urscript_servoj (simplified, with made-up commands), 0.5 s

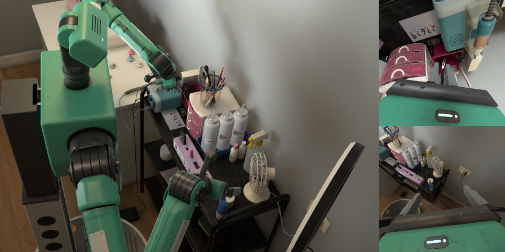R joints 6 62 27 143 -92 86 -8, 419 -317 462, 60 43 -67, 73 -63 25, 110. L joints 59 82 -90 126 35 -59 49, 472 432 159, 47 15 -87, 18 95 26, 17. Torso joints 767. Base. Camera 91 -1035 1527, 20 66 -73, 97 -21 8
right: servoj([0.1128, 1.0894, 0.4734, 2.4996, -1.6071, 1.4933, -0.1375])
right: rq_move(0)
left: servoj([1.0231, 1.4330, -1.5738, 2.1996, 0.6108, -1.0302, 0.8511])
left: rq_move(216)
set_torso([0.767])
set_base([0.000, 0.000, 0.0000])

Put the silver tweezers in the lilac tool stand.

right: servoj([0.1133, 1.0898, 0.4763, 2.5007, -1.6048, 1.4949, -0.1363])
left: servoj([1.0401, 1.3598, -1.6617, 1.9640, 0.5162, -0.7497, 0.7596])
set_base([0.000, 0.000, 0.0001])
